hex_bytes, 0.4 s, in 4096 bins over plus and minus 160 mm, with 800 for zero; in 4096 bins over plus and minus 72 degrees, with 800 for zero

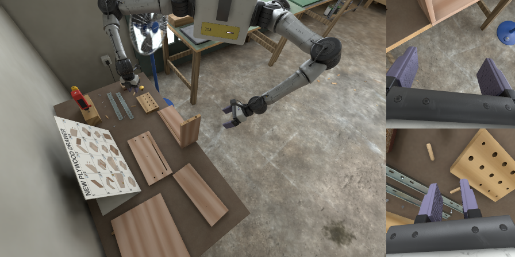R -331 824 794, 2 100 5, 99 -1 -16, 30. L 215 765 551, -75 67 1, 9 9 99, 94. Base. Camera 1700, 4 85 53, 100 -5 0

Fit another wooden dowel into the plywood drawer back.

8A56989AE80A7C681EAE1800800800800800800005800800800
